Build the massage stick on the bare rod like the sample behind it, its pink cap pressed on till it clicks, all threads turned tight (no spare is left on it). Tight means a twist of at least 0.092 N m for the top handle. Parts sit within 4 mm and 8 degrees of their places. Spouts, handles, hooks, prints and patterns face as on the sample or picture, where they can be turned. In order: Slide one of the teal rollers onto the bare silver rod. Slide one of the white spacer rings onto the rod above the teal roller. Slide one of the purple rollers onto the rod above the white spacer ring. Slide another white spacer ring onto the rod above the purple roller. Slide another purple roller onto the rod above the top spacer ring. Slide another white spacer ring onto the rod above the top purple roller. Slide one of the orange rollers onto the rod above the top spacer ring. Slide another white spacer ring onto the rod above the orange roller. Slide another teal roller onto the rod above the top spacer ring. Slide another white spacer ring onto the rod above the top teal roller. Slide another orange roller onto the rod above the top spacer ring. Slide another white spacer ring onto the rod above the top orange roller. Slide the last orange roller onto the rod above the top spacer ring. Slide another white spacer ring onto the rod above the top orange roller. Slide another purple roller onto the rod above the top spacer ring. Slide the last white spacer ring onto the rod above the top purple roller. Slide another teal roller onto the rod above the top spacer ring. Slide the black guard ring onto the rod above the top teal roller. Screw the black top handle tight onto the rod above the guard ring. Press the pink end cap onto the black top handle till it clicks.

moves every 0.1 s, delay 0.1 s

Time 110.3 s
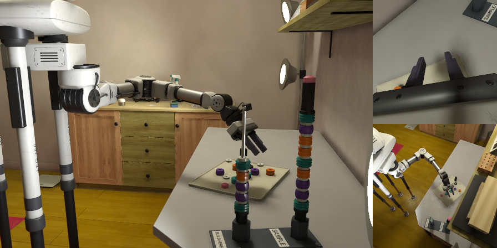C512 R566590547557567452436499423040e456540622

R529520557500477500500
R526520552501476500500
R523520545501477500500
R517523533500485499500
R511526520
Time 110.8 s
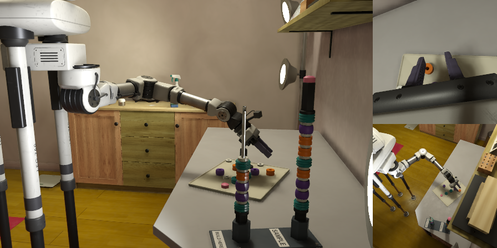C512 R581601575571567480474499403040e457541621

R505523510501499500500
R502516504
R501510501
R500507499
hold
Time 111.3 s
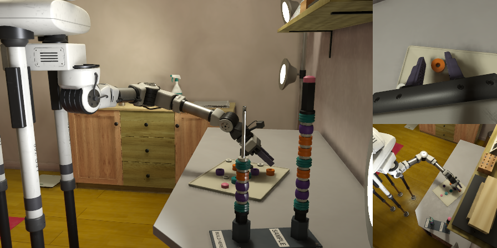C512 R584611581573567484479500402040e459548620

hold
hold
R500504500
R500509500
R500513500
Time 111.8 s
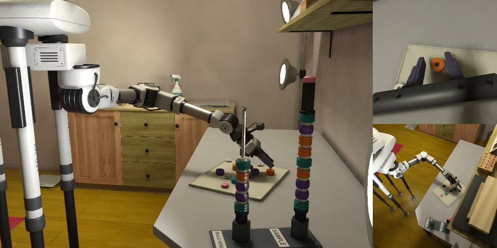C512 R584613581573567484479500402040e459549620

R500514500
R500513500
R500509500
R500506500
R500504500500500500460
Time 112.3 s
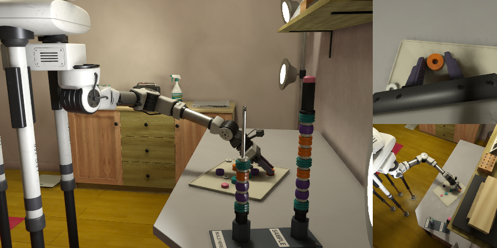C512 R584620581573567484479500402040e459554619

hold
hold
hold
hold
hold
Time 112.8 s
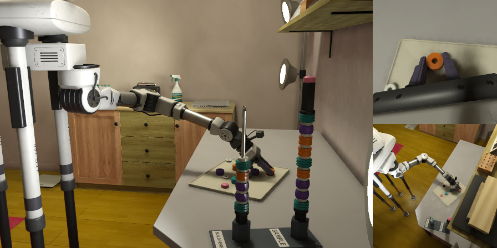C512 R584620581573567484479500402031e459554619

R500499500
R500494500
R500486499
R499474498e500482503
R498464496e496476505
R493459488500503500500e496473505
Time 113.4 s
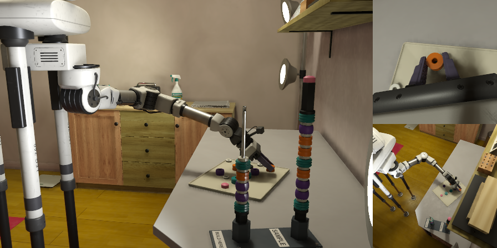C512 R584612581573567485479500402031e459547620

R488460477500506500500e494473505
R482461465500509500500
R478463456499512500500
R475465453499513500500
R474465452500513500500
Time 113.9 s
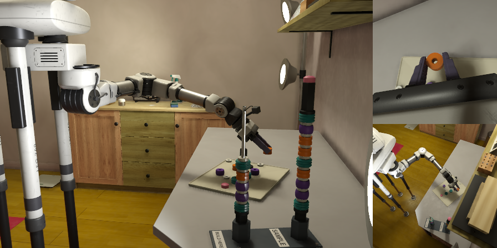C512 R576593566570567475467500406031e456537622

R474465452500513500500
R475464451500513500500
R475464452500513501500
R474465452499513501500e504480494
R474465452499513500500
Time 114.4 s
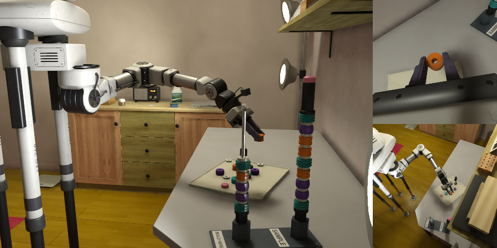C512 R562574541562567460445500416031e455525621

R474465452500513500500
R474464452500513500500
R474464452499512500500
R474465453499512500500
R474465453500513500500
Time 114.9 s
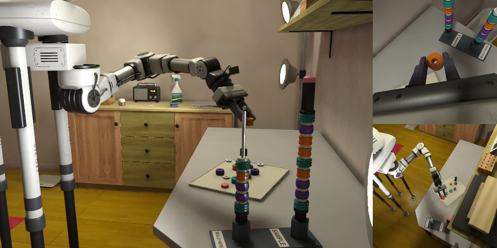C512 R547554515551567446427500431031e459516616

R474465453500513500500
R474465453500513500500
R475466454500513500500
R478469456499513500500
R487479460499509500500
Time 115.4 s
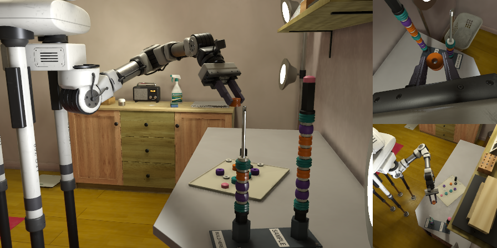C512 R533535489537567436413500450031e469509606

R496488467500504500500e520496477
R502496476e518503481
R504500484e514507487
R504501491
R503501494
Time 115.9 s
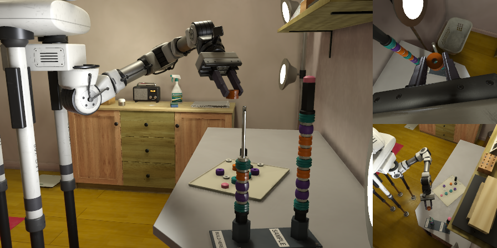C512 R530529473531567433409500458031e479509595

hold
hold
hold
hold
R503500494
R506501488
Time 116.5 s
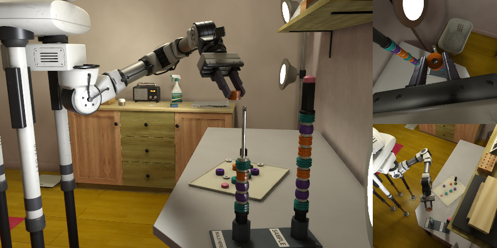C512 R531530472531567433409500458031e480509594

R509502481
R511502478
R509504481
R506506488
R502507495
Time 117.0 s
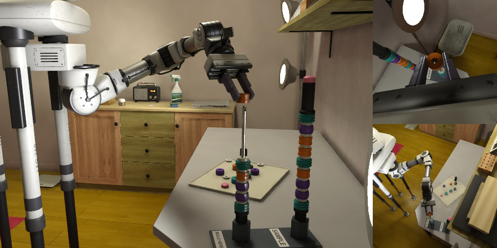C512 R535531462531567433409500458031e486508585

R501507499
R500511500
R500516500
R500526500
R500535500
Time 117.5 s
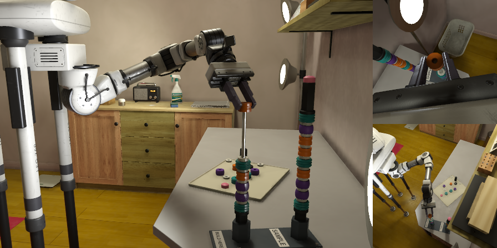C512 R536536461531567433409500458031e486510585

R500542500
R500544501
R500539501
R500531501
R499521500
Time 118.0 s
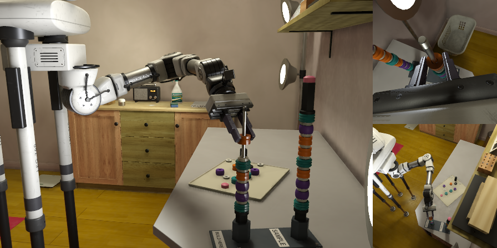C512 R536557461531567433409500458031e488517587

R499513500
R500507500
R500505500500500500518
hold
hold
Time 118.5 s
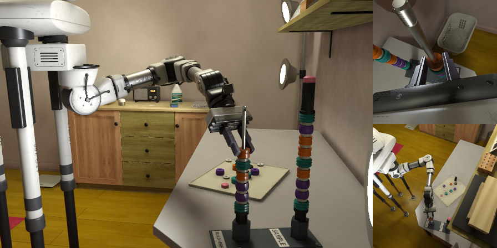C512 R536565461531567433409500458031e489520587

hold
hold
hold
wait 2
R498499506
R494497514
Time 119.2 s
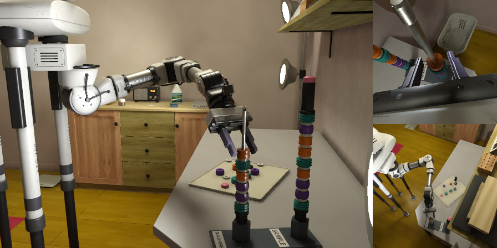C512 R536565461531567432409500458049e489520587

R489495526
R486495537500499500486
R492499544500495500500
R501504547500489500500
R513511552500481501500
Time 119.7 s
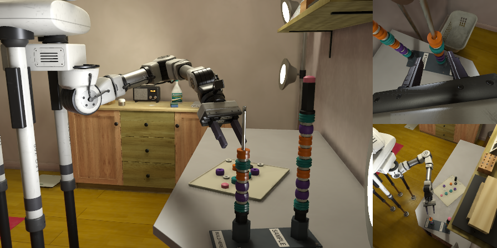C512 R531563477534567434411500455045e479519601

R522516557500475501500
R526518560500473500500
R527520563501472500500
R526520564501471500500
R526520564500471500500
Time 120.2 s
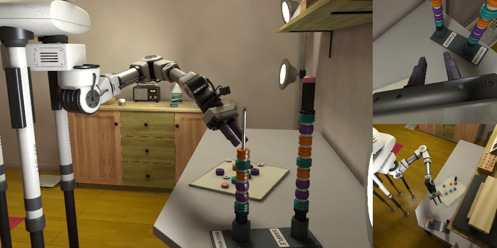C512 R542571508558567454439500421035e465520614

R526519564500472500500
R525520564501472500500e491516509
R524520564501471500500e495513505
R524520565500471500500e498515503
R524519565500471500500e501515501
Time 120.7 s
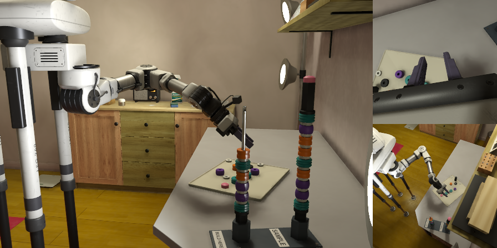C512 R558583546574567494493499400035e458532620

R523519565501472500500e504514499
R522520564501472500500e507515497
R521520564501471500500e511514494
R521520563500471500500e514515492
R520519562500472501500e518514488
